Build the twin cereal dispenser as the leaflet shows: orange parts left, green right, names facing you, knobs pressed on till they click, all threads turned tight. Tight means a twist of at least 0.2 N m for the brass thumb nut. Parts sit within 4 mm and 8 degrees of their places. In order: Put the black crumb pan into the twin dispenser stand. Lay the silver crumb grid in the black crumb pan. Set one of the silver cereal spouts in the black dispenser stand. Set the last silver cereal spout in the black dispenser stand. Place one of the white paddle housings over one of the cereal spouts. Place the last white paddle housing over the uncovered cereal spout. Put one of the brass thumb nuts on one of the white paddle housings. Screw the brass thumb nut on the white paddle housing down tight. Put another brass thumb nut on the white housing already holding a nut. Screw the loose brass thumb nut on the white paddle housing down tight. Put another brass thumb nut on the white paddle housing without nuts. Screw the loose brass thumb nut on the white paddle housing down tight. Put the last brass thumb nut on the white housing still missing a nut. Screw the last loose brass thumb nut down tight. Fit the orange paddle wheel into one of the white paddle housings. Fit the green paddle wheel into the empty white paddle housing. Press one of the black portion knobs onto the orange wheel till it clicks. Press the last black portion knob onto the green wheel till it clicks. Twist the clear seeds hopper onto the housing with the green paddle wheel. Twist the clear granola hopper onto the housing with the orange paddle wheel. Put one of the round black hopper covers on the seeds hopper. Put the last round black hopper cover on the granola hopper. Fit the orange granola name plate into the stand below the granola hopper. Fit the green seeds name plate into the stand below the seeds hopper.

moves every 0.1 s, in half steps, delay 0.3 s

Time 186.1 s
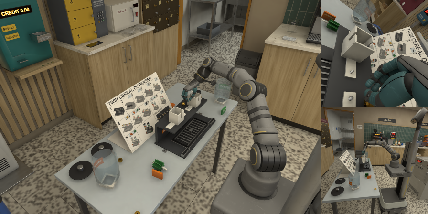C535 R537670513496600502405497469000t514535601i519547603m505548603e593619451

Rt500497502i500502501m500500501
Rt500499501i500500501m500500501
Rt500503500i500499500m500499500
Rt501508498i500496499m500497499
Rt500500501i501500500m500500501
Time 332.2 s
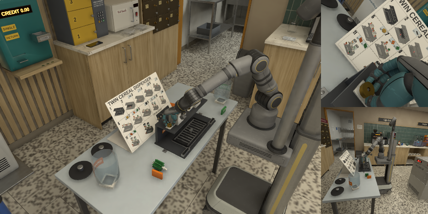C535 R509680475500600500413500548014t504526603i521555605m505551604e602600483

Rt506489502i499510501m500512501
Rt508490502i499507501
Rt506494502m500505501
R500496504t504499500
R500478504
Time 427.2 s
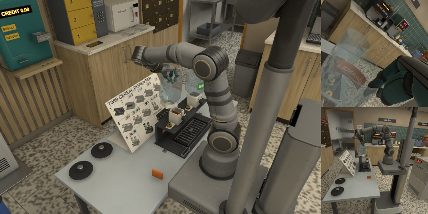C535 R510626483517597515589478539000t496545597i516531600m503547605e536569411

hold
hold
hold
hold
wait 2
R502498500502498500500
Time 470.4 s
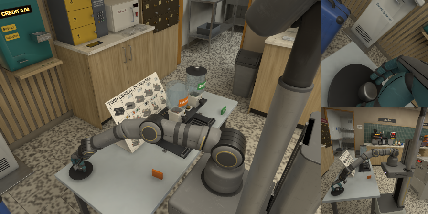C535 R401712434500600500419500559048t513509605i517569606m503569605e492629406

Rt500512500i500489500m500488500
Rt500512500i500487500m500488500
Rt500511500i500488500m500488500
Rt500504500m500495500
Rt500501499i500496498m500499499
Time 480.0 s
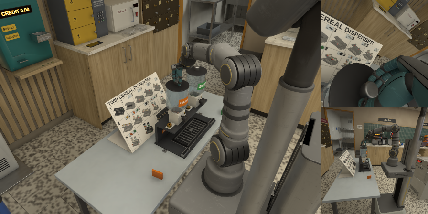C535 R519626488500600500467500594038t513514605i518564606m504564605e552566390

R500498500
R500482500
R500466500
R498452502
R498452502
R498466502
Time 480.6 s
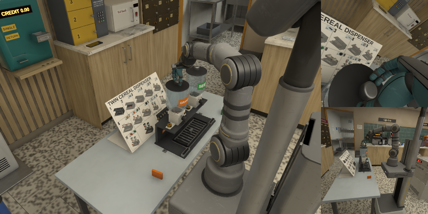C535 R519623488500600500467500594043t513512605i518567606m504566605e552566390

hold
hold
hold
R485484465498480500500t500505500i499497500m500497500
R472468426494458501500t500506500i499494500m500495500
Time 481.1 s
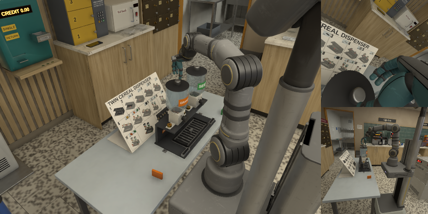C535 R519617488500600500467500594043t513512605i518567606m504566605e553566389

R461454399492442501500m500495500e511498445
R459454395490440501500t500504499i500497499m500499500
R457464397490436501500t500510498i500493498m500497499
R457482397488432501500t500501500i500499500m500499500
R462516407488430501500
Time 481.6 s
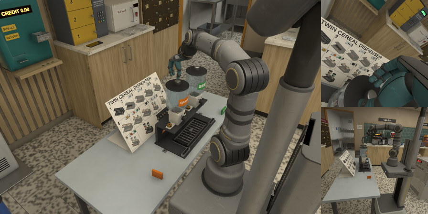C535 R513610473500600496441503581032t513517605i517561606m504562605e554566381

R467550421488430501500
R475582438488432501500
R478602452490436501500
R482612459490438501500
R483614463490440501500
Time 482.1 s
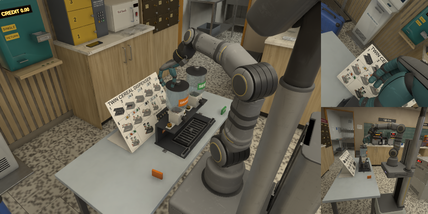C535 R505615453504599490408508539029t513519605i517560606m504561605e557566377

R485614463490440501500
R483614463490442501500
R483614463492442501500
R483614463492442501500
R485614461492440501500
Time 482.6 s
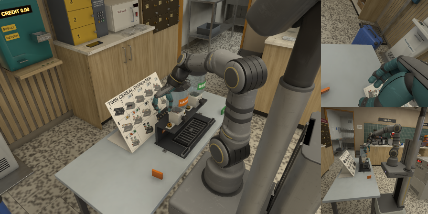C535 R501641443510598485401508492029t513519605i517560606m504561605e552566389

R485614461492440501500
R485614463492442501500
R483614463492442501500
R483614461492442501500
R483614461492442503500
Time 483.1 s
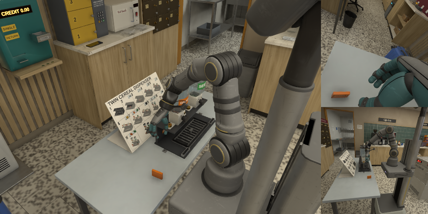C535 R498667435516597485415506448029t513519605i517560606m504561605e541571406

R485614461492442503500
R487606463492444501500
R490572475496462500500
R495534488
hold
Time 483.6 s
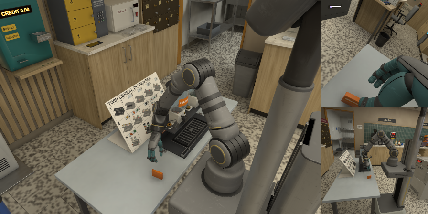C535 R494694426522597487447501415029t513519605i517560606m504561605e527586422

hold
R500498502500500500500
hold
hold
R500520500
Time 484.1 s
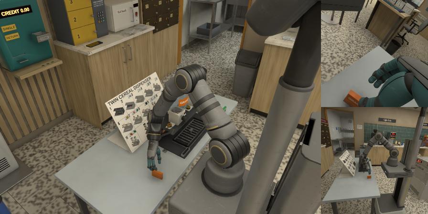C535 R494698424523597488454500411029t513519605i517560606m504561605e524589424

R498540500500502500500
R498550500
R498546502
R500540500
R500536500
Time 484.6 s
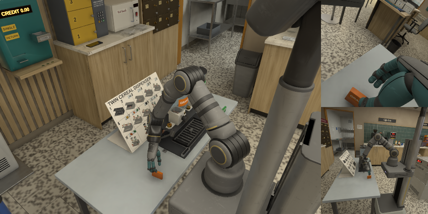C535 R494704424523597488454500411029t513519605i517560606m504561605e522593427

R500522500
R500510502
hold
Rt500503500i500496500m500497500
Rt500505500i500494500m500495500
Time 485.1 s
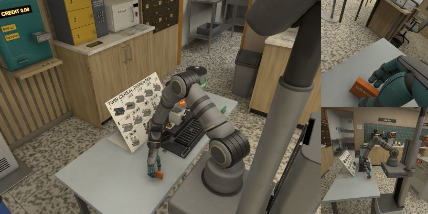C535 R493710424523597488453500411029t513519605i517560606m504561605e521598429

Ri500494500m500495500
Rt500505500i500494500m500495500
Rt499504500i500494500m500495500
Rt499504500i500494500m500495500
Rt500504500i500493500m500495500
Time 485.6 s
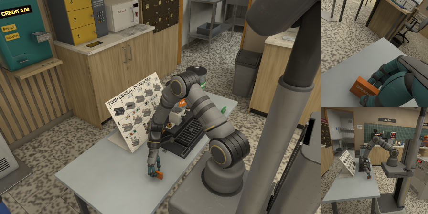C535 R494710424523597488453500411018t513524605i517554606m504555605e521598429

Rt500505500i500493500m500495500
Rt500505500m500495500
Rt500500499i500498499m500495500
R500500500t500505498i500493498m500499499
Rt501512496i499490496m500498498
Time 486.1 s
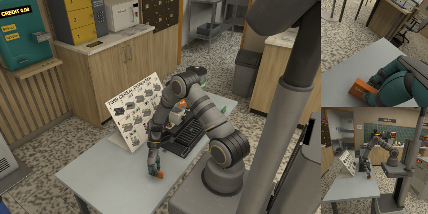C535 R493710424523597488453500411007t513528605i518547607m504548606e521597429

Rt502520494i499489496m500497498
Rt503521493i499488495m500496498
R500498500t503519493
R500486500m500495497
R500472500
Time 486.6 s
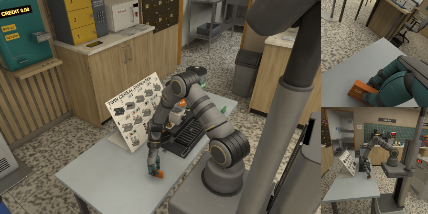C535 R493710424523597488453500411005t512529605i518545606m503548605e521597429

R500452500
R500442502
R500454502
hold
R500494500
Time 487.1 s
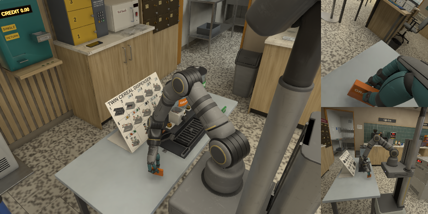C535 R493703424523597488453500411005t512529604i519545606m503548605e523592427

Rt504518494
hold
hold
hold
B498504500
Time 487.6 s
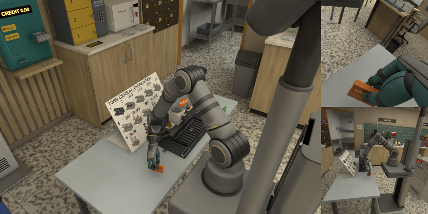C535 R493700424523597488453500412005t512529605i519545606m503548605e524590425

Ri497486494 B491514499
B482527499
B475537499
B474539499
B478533499
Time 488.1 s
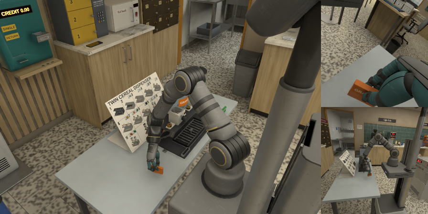C535 R493701419523597488453500412005t512529605i518545606m503548605e523590419

B486520499
hold
hold
hold
hold
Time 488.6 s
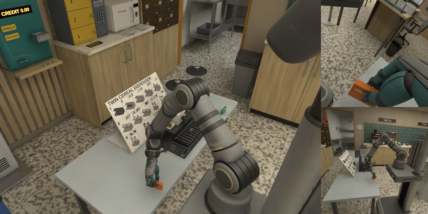C535 R493700402523597488453501412005t512529605i518545606m503548605e523590403

hold
hold
hold
R519498529499526506500
R539496557499550510500
R555494578499568514500
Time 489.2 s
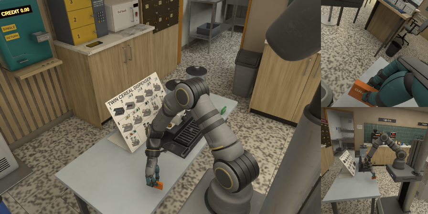C535 R493700402523597488453500412005t512529605i518545606m503548605e523590403

R557492579499572516500
R555494578499572516500
R555494578499572516500
R555494578499572516500
R555494578499572516500
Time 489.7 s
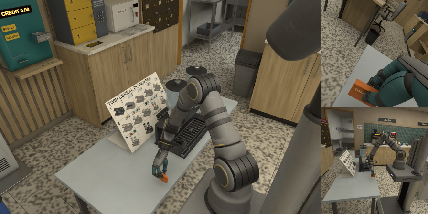C535 R502699415507598481421494438005t512529605i518545606m503548605e538588409

R555496578499572516500
R555496578497572516500
R555496576497572516500e551506506
R555494576499570516500
R555496574499570514500
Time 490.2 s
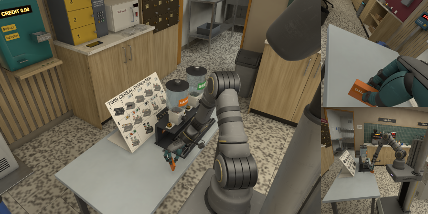C535 R513698433484597483402482490005t512528605i518545606m503547605e554589412

R555496574499572514500i499486494m501496499
R553498574499572514500
R550504570499568514500
R537524551501550512500
R521540530501530506500
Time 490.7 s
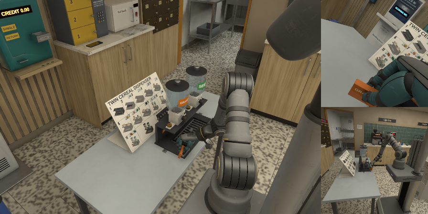C535 R526697450466594495415471544005t512528605i518545606m504548605e564590412

R505534512500514502500
hold
hold
R498500500
hold
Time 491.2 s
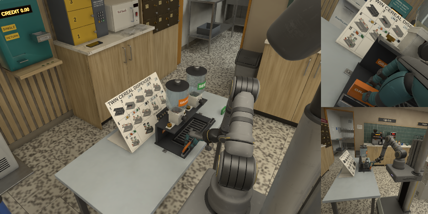C535 R532703459460592506434467567005t512529605i519545606m504548605e568596415

R498502500502498500500
R498504498506496499500
R500508498508496497500
R500510500506496497500
R500510500t505519493
R500506496
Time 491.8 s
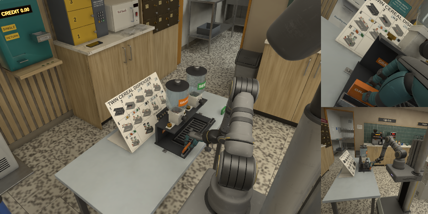C535 R532703459460592508433465566005t512529605i519545606m504548605e568596416

R499504492498500498500
R496502498487500489500
R491504507476500480500
R487504513468500475500
R487506515468500475500
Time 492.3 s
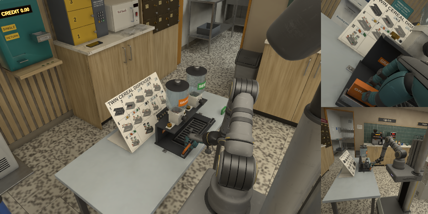C535 R532705458462592508432466564005t513528605i519545606m504548605e568597416

R491510513474500478500
R493516511483500483500
R497514506
hold
hold
